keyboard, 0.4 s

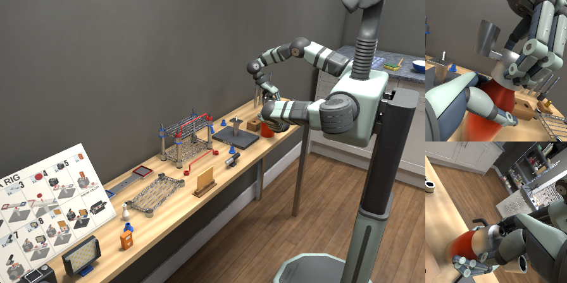R 300 726 1715, 0 100 1, 93 0 -38, 53, tips 13 2 104, 18 69 106, 3 67 105, -11 63 102. L 299 795 1729, 33 27 91, 94 1 -34, 72, tips 13 4 105, 18 -82 106, 3 -78 106, -11 -80 103. Base. Camera 914, 0 49 87, 100 -1 0

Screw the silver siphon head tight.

R> s1 e3 x19 thumb 4 44 -13 index 0 -27 -7 middle 0 -16 -3 ring 0 -2 0 L> x15
